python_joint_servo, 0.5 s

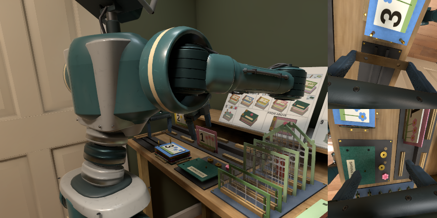R joints 79 24 -88 125 -115 96 9, 353 -38 149, 25 0 -97, 97 1 25, 94. L joints 72 59 -89 120 -106 82 -42, 376 232 84, 0 0 -100, -97 24 0, 104. Torso joints 404. Base. Camera -300 -516 409, 68 71 -20, 71 -70 -7
right.servo_j([1.371, 0.419, -1.544, 2.183, -2.007, 1.673, 0.150])
right.gripper.move(0.094)
left.servo_j([1.254, 1.028, -1.553, 2.092, -1.846, 1.435, -0.730])
left.gripper.move(0.104)
torso.move(0.404)
base.move(0.000, 0.000, 0.000)

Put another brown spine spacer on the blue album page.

right.servo_j([1.371, 0.417, -1.545, 2.181, -2.006, 1.673, 0.151])
left.servo_j([1.261, 0.984, -1.559, 2.108, -1.849, 1.447, -0.671])
left.gripper.move(0.090)
